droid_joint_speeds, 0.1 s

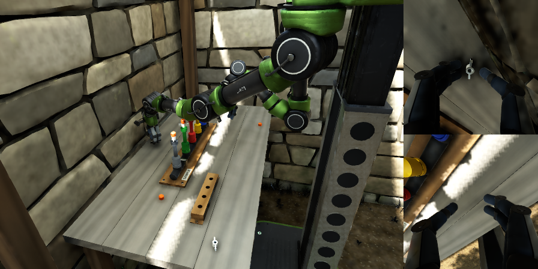R joints 12 -13 142 36 -104 135, 367 -219 923, 1 0 -100, -64 -77 -1, 48, tips 0 -33 145, 12 32 146, -12 32 146. L joints -26 49 35 12 -46 161, 713 -113 822, -1 0 -100, 76 -65 -1, 32, tips 0 25 145, 12 -25 146, -12 -24 146. Torso joints 591. Base. Camera 133 889 1476, 27 -83 -50, -96 -28 -5

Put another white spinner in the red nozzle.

[0.00, 0.00, 0.00, 0.00, 0.00, 0.00, 0.62, 0.000, 0.000, 0.000, 0.000, 0.000, 0.000, 0.000, 0.000, 0.000, 0.00, 0.08, -0.17, 0.02, 0.09, -0.04, 0.83, 0.000, 0.084, 0.040, 0.000, -0.064, 0.020, 0.000, -0.063, 0.030, 0.000, 0.000, 0.000, 0.00]
